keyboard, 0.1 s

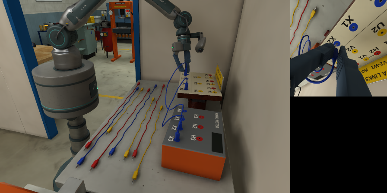R 208 319 904, 9 94 -32, 98 -4 17, 11. Base. Camera 532, -1 46 89, 100 2 0

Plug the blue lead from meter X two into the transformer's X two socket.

> d1 f3 s1 x11
